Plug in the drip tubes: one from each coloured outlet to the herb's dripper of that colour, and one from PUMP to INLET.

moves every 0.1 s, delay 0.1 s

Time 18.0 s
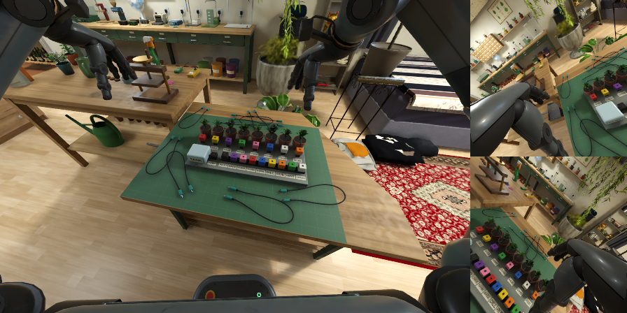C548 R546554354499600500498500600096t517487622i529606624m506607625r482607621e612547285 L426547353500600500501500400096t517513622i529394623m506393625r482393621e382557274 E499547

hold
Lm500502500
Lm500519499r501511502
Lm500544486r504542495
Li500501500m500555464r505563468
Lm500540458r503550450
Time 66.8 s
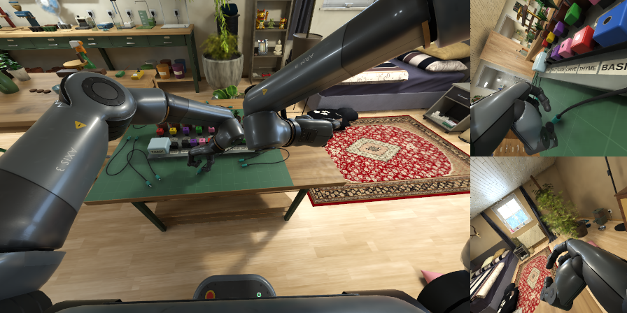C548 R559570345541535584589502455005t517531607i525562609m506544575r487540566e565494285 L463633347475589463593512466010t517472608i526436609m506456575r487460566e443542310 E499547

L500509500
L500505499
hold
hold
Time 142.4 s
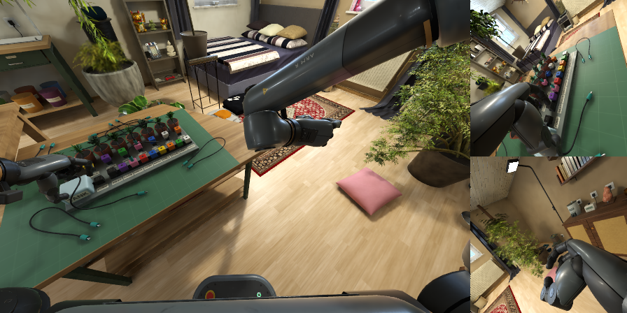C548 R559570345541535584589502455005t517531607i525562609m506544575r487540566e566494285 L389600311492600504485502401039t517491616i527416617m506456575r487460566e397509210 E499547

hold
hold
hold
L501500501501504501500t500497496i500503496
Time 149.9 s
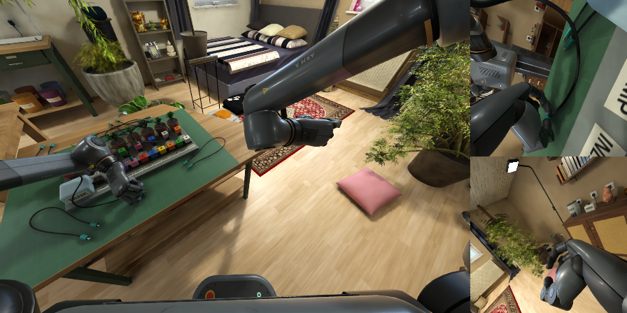C548 R559570345541535584589502455005t517531607i525562609m506544575r487540566e566494285 L416635322555583510460515590000t515464606i525444608m506456568r487460560e379552269 E499547

hold
Li499515490m500500497
Lm500499498r500499499
L500496500501500499500e500494499
L498485501502500498500
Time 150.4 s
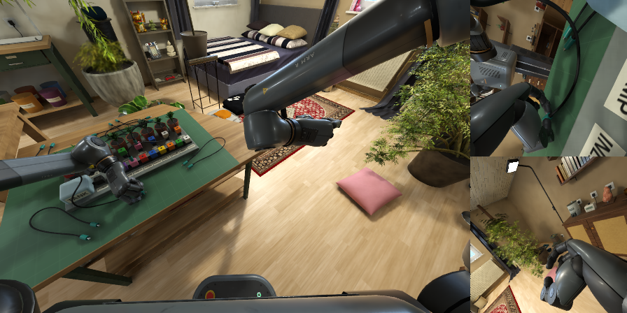C548 R559570345541535584589502455005t517531607i525562609m506544575r487540566e566494285 L416634322555583510460515591000t515464606i525444609m506455564r487458557e379551269 E499547

L495471504503499497500t505489496i499513492m500500499r500499499
L489461508505498498500t504494498i499509495
L484456511507496499500t504495498i499508495
L481456514509495499500
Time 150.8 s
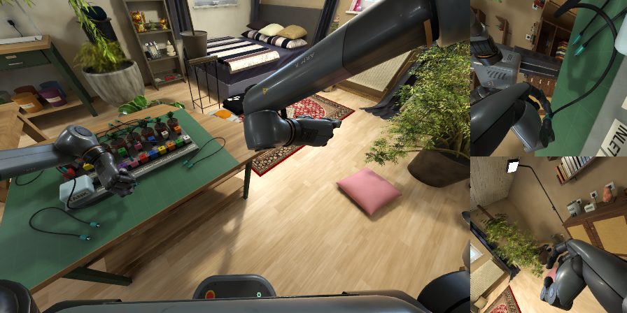C548 R559570345541535584589502455005t517531607i525562609m506544575r487540566e566494285 L412619326557580518458509590000t516465607i525444609m506455563r486457556e378545263 E499547

L479458515510494499500
L477459517511493500500
L476460517511492501500
L476461518512492502500
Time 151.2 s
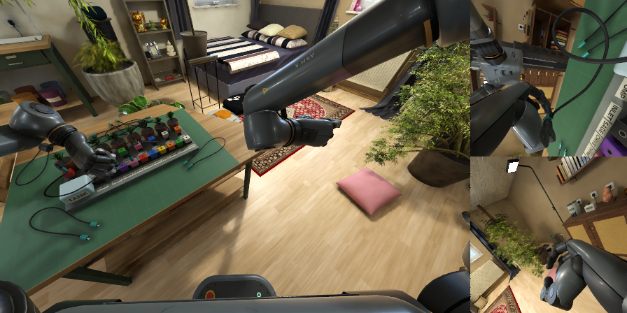C548 R559570345541535584589502455005t517531607i525562609m506544575r487540566e566494285 L402601334554576537448495586000t517466607i525444609m506455563r486457556e376540256 E499547

L476462518512492502500
L475462519513492502500
L474463518513491503500
L475464518513491503500
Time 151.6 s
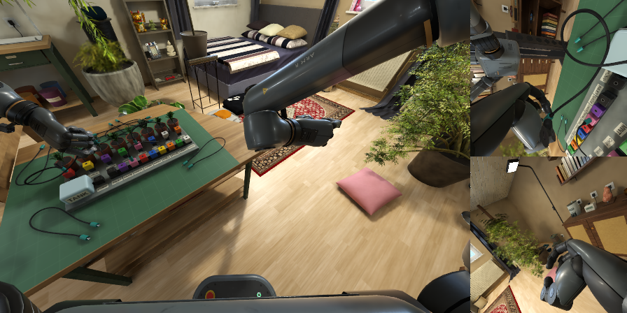C548 R559570345541535584589502455005t517531607i525562609m506544575r487540566e566494285 L390584343546569557439478576000t517466607i525444609m506455563r486457556e376537252 E499547

L475463519513491503500
L474464519513491503500
L474465519513490503500
L474465520514490503500
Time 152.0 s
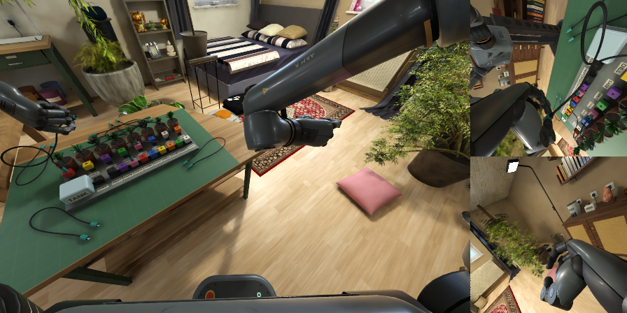C548 R559570345541535584589502455005t517531607i525562609m506544575r487540566e566494285 L379568352533557575430461561000t517466607i525444609m506455563r486457556e376535252 E499547

L475465520514490503500
L476464520514490503500
L483468519512492502500t503491497i499510494e503493504
L498476514509497500500t503490496i499511493e502495504
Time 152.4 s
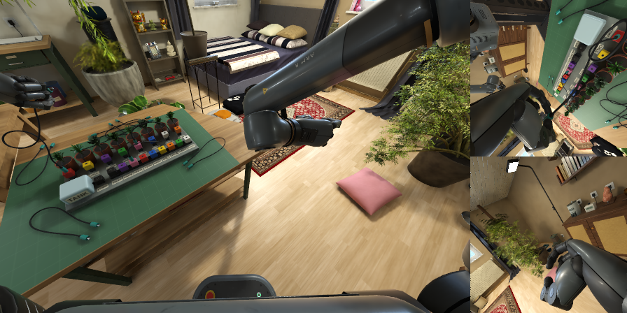C548 R559570345541535584589502455005t517531607i525562609m506544575r487540566e566494285 L369553361521542588425449542000t517466607i525444609m506455563r486457556e377533254 E499547

L508485509505501500500t503488495i499513491
L507495504502501500500t503491496i499510493
Lt502494498i499508495
Lt503494498
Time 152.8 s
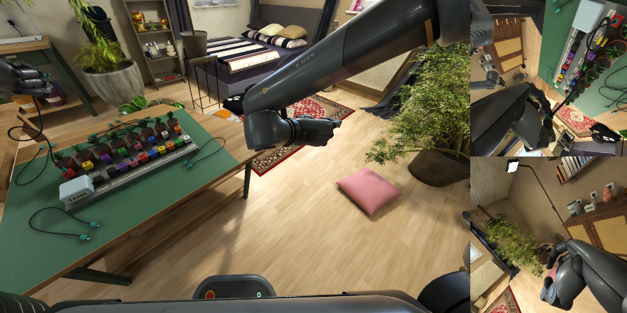C548 R559570345541535584589502455005t517531607i525562609m506544575r487540566e566494285 L371548364521538590425447540000t517466607i525444609m506455563r486457556e378533254 E499547

hold
hold
hold
hold
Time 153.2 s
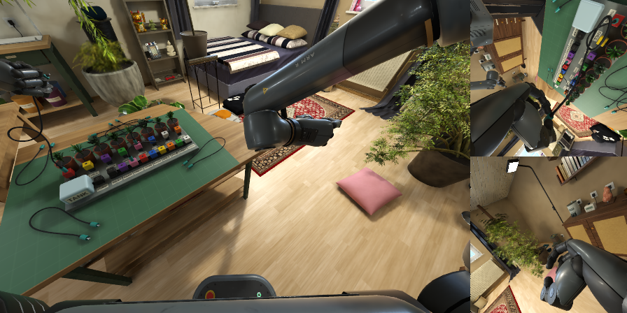C548 R559570345541535584589502455005t517531607i525562609m506544575r487540566e566494285 L371548364521538590425447540000t518467608i525444609m506455563r486457556e378533254 E499547

hold
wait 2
L503502500499501501500
L509508502499502502500
L517516504498504504500
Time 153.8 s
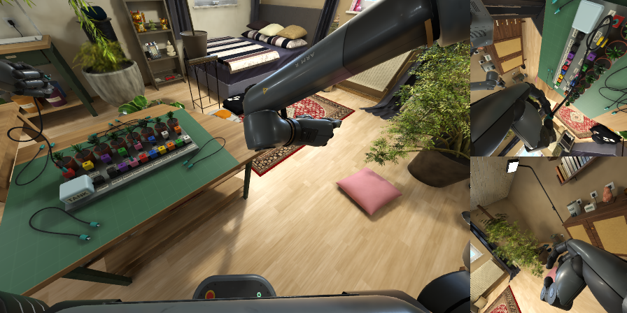C548 R559570345541535584589502455005t517531607i525562609m506544575r487540566e566494285 L372550364522539589426447542000t518467608i525444609m506455563r486457556e378533254 E499547

L525525504496506506500
L533534504494507509500
L540541502493508514500
L543544498491508518500t501492497e502496503
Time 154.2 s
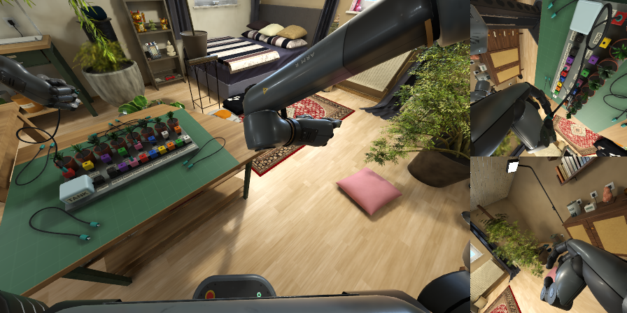C548 R559570345541535584589502455005t517531607i525562609m506544575r487540566e566494285 L384562365525547585437442551000t518467608i525444609m506455563r486457556e378533255 E499547

L540543494489506521500t501491496i499510494e504492507
L535538492489504524500t502489495i499511492
L529533491488503527500t503487494i499512491
L525530490486501531500t503486493i499514490
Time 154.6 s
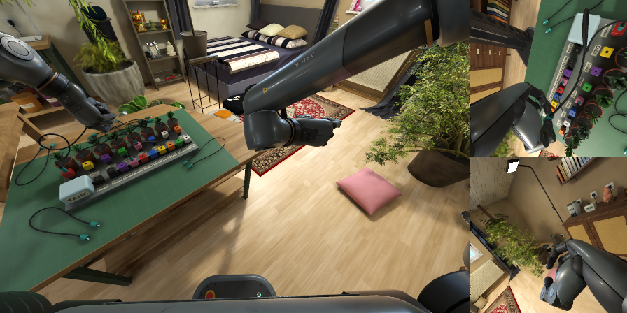C548 R559570345541535584589502455005t517531607i525562609m506544575r487540566e566494285 L401583361509568573467433567000t517466607i525444608m506455563r486457556e380531259 E499547

L521528489485499535500t504484492i499515489e517487533
L517523490484498537500e525484541
L512516492484498536500t505485493e530486545
L508510493485498533500e532491543
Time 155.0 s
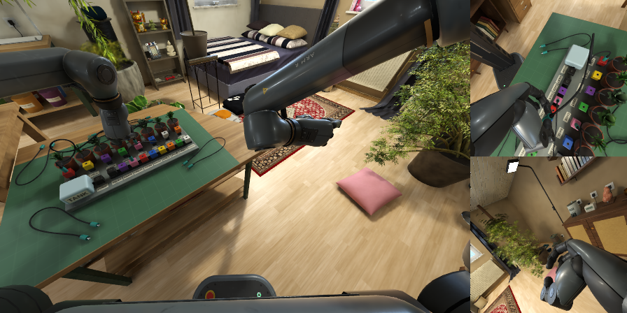C548 R559570345541535584589502455005t517531607i525562609m506544575r487540566e565494285 L407593356469576556501441581000t516465607i525444608m506455563r486457556e389525275 E499547

L505506495487499530500e533494539
L504501497489500527500
L504496499490502525500t504488495i499513491
L504492502491504522500t504489496i499512492
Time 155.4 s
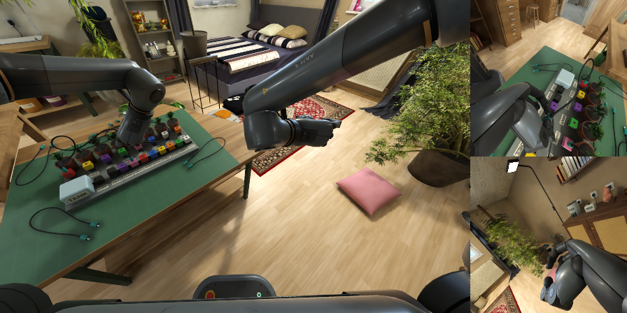C548 R559570345541535584589502455005t517531607i525562609m506544575r487540566e566494285 L407593354439565545523460589000t516465607i525444608m506455563r486457556e402523289 E499547

L504488505492506519500t504488495i499513491
L505486505494506515500t505486494i499515490
L504488504497505509500t505485493i499515489
L502493502499503504500
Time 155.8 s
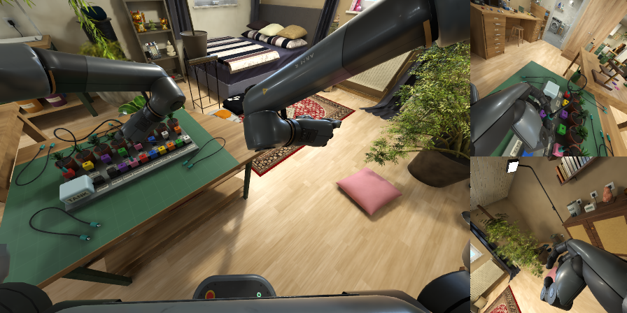C548 R559570345541535584589502455005t517531607i525562609m506544575r487540566e565494285 L409588357429554546538475589000t516465607i525444609m506455563r486457556e410522294 E499547

Lt505488495i499514490
Lt504490496i499512491
Lt504494498i500509494
Lt503495498i499508494
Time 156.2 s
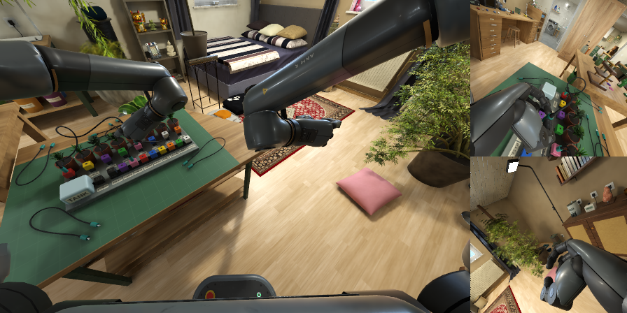C548 R559570345541535584589502455005t517531607i525562609m506544575r487540566e566494285 L409587357429553546539475589000t516466607i525444609m506455563r486457556e411522295 E499547

L500500500
L500504500
L500518500
L500533500499500501500
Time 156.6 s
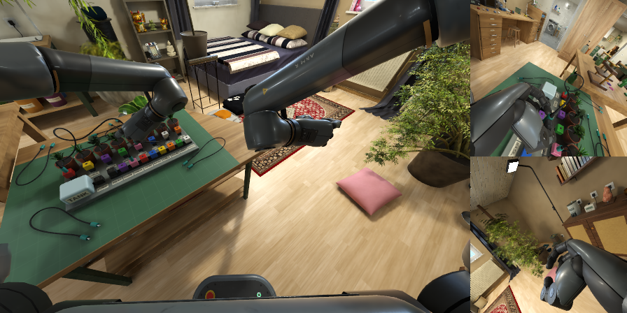C548 R559570345541535584589502455005t517531607i525562609m506544575r487540566e566494285 L409591357429553546539475589001t517467608i525445608m506455563r486457556e411523296 E499547

L500542500
L500545500
L500538500
L500529500t502491497i499509495
